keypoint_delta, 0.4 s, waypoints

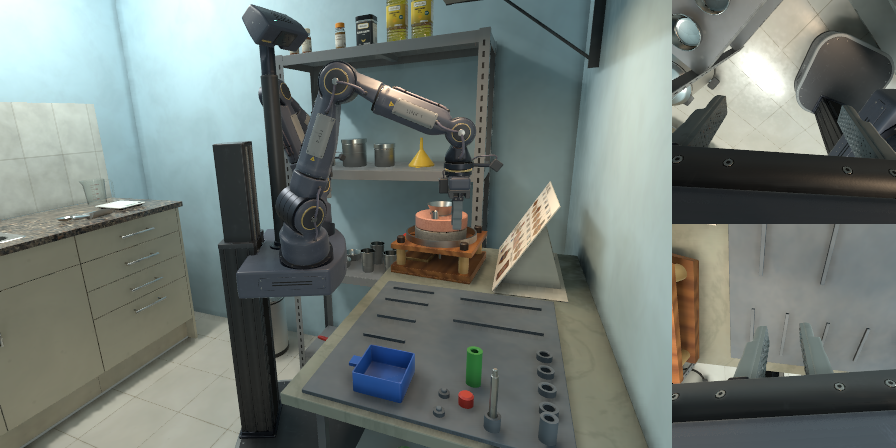R 291 261 961, 0 100 1, -20 1 -98, 30. L -61 293 1658, 0 100 0, 29 0 -96, 110. Base. Camera 503, -1 25 97, 100 5 0

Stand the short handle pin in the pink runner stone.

R479524355506501499497501501 L500500500500500500500500500 B500500500
